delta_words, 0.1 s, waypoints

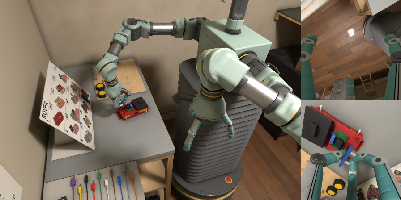R -175 740 798, 11 99 9, -89 14 -44, 10, tips 0 -19 146, 5 8 141, -5 8 141. L 151 512 424, 0 100 0, -29 0 96, 142, tips 0 82 147, 71 -41 147, -71 -41 147. Base. Camera 825, -2 67 74, 100 2 0

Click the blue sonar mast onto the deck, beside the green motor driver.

R down 11 away 1 tipaway 0 close 10t500525486i483485486m516486486 L left 2 tipaway 0 B500500500
